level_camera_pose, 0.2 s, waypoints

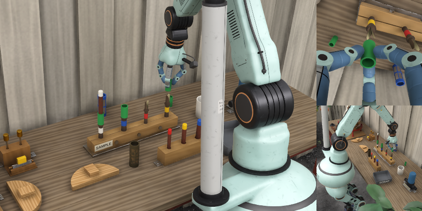R 83 860 1597, -6 99 10, -94 -2 -33, 15, tips 0 -17 146, 13 7 146, -13 7 145. Base. Camera 1046, 3 51 86, 100 -5 0
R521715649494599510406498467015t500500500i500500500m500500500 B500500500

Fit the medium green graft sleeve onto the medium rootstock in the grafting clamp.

R521716649495599509406498467000t500510495i487493492m511493494
